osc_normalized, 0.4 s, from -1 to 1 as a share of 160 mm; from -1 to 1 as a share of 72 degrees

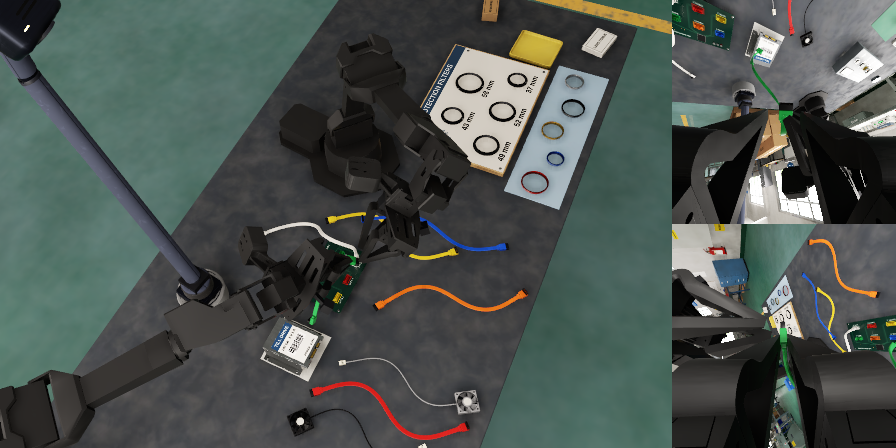R 315 93 330, 17 86 -49, -23 -45 -86, 5. L 333 121 342, -39 -54 -75, 57 -78 27, 29. Camera 643 -286 1234, -35 40 -85, 82 57 -7

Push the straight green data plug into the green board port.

[-0.305, -0.022, -0.079, -0.022, 0.282, -0.145, 1.00, 0.040, 0.248, 0.027, -0.024, 0.044, 0.141, 0.12]
